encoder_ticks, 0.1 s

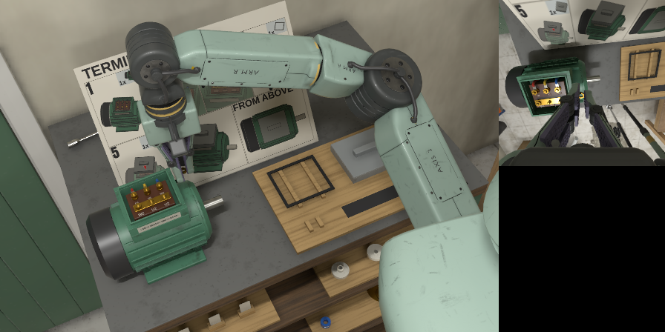R joints -6 116 -73 80 -66 110 -92, 547 400 1057, 0 0 -100, 11 -99 0, 7. Torso joints 582. Base. Camera -112 332 1855, 62 -4 -78, -17 -98 -8
1981,3367,1223,2960,1298,3301,1000,7,582,0,0,2048

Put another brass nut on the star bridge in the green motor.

1918,3361,1211,2930,1280,3297,936,4,582,0,0,2048
